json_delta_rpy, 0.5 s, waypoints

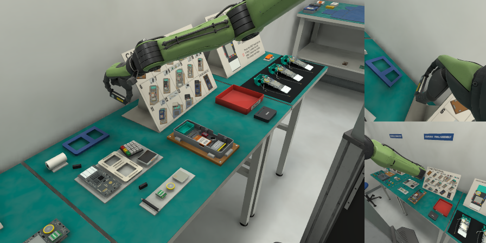R 417 -632 977, -2 -29 -96, 53 -81 24, 41, tips 15 8 125, 15 83 125, 6 45 63, -10 43 55. Base. Camera 652 197 1443, -41 -71 -57, -87 50 0

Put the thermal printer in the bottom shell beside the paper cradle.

{"arm": {"position": {"x": -35.4, "y": 50.4, "z": -18.7}, "rotation": {"roll": -2.1, "pitch": 6.0, "yaw": 33.8}, "grip": 0.27, "thumb": {"thumb_x": 0.8, "thumb_y": 14.8, "thumb_z": -0.8}, "index": {"index_x": 1.7, "index_y": -13.6, "index_z": -0.8}, "middle": {"middle_x": 0.0, "middle_y": 0.0, "middle_z": -0.1}, "ring": {"ring_x": 0.0, "ring_y": 0.1, "ring_z": 0.0}}, "base": {"forward": 0.2, "left": 0.0, "turn_left": 0.0}}
